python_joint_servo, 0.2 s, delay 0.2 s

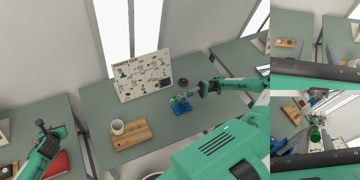R joints 53 77 -101 79 11 81 153, 452 -440 174, 20 98 1, 35 -8 93, 32. L joints 113 71 -124 122 48 -39 -122, 616 322 338, 74 -20 -65, -27 -96 0, 53. Torso joints 816. Base. Camera 114 189 1180, 46 -29 -84, -55 -84 -1
right.servo_j([0.930, 1.338, -1.763, 1.372, 0.198, 1.415, 2.662])
right.gripper.move(0.032)
left.servo_j([1.976, 1.240, -2.165, 2.133, 0.834, -0.685, -2.128])
left.gripper.move(0.053)
torso.move(0.816)
base.move(0.000, 0.000, 0.000)

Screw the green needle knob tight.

right.servo_j([0.903, 1.334, -1.739, 1.365, 0.197, 1.414, 2.249])
left.servo_j([1.967, 1.239, -2.166, 2.132, 0.820, -0.681, -2.119])
torso.move(0.820)
